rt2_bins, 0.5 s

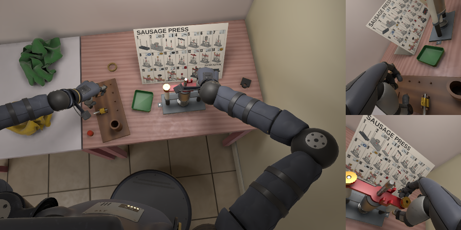R 587 -176 984, 0 0 -100, 100 9 0, 32, tips 17 26 124, 24 69 125, 8 77 127, -10 40 66, -22 39 60. L 500 243 892, 0 0 -100, -88 48 0, 21, tips 17 -22 107, 17 -71 108, 7 -44 74, -10 -40 66, -22 -39 59. Base. Camera 208 -125 1869, 26 4 -96, 15 -99 0

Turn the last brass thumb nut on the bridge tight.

0 154 123 127 128 128 128 181 128 128 128 128 127 127 128 128 128 128 128 128 128 128 128 128 127 128 128 128 128 201 128 128 128 128 128 128 128 128 128 128 128 128 128 128 128 128 128 127
